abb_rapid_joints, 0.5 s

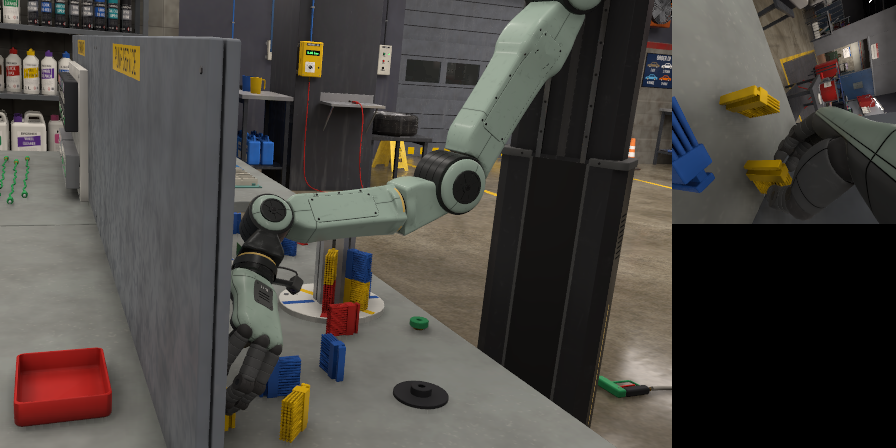R joints 29 24 62 43 -62 -114, 705 -210 56, 48 -26 -84, 48 88 0, 30, tips 20 31 148, 31 80 150, 8 80 150, -13 48 79. Torso joints 736. Base. Camera 1390 374 510, -83 -51 -23, -54 84 7
MoveAbsJ [29.4,24.3,62.5,43.3,-62.1,-114.2], vmax, fine, tool0;
g_MoveTo 30.3;
Set_thumb [19.7,31.0,148.1];
Set_index [31.0,80.5,149.6];
Set_middle [8.4,80.2,149.7];
Set_ring [-13.5,48.2,79.3];
Set_torso [736.3];
Set_base [0.0,0.0,0.0];

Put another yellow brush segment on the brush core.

MoveAbsJ [29.4,24.5,60.8,43.9,-61.0,-115.4], vmax, fine, tool0;
g_MoveTo 1.6;
Set_thumb [20.4,41.3,146.8];
Set_index [30.4,71.9,149.3];
Set_middle [8.4,70.1,148.2];
Set_ring [-13.5,48.3,79.0];
